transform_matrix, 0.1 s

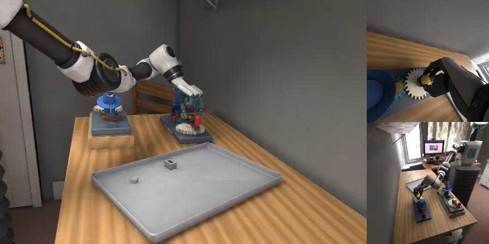R 475 -596 82, -4 0 -100, -36 -93 2, 17, tips 9 30 124, 26 64 125, 5 61 124, -10 43 56, -22 42 50. Base. Camera -493 -558 354, 96 -1 -29, 0 -100 4
matrix: 0.933 -0.358 -0.041 0.475 -0.359 -0.933 -0.001 -0.596 -0.037 0.016 -0.999 0.082; gripper: 0.017; thumb: 0.009 0.030 0.124; index: 0.026 0.064 0.125; middle: 0.005 0.061 0.124; ring: -0.010 0.043 0.056; little: -0.022 0.042 0.050
base: 0.000 0.000 0.000

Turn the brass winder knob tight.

matrix: 0.926 -0.376 -0.036 0.478 -0.376 -0.926 -0.002 -0.597 -0.032 0.015 -0.999 0.084; gripper: 0.002; thumb: 0.028 0.068 0.107; index: 0.021 0.045 0.118; middle: 0.005 0.047 0.118; little: -0.021 0.042 0.050
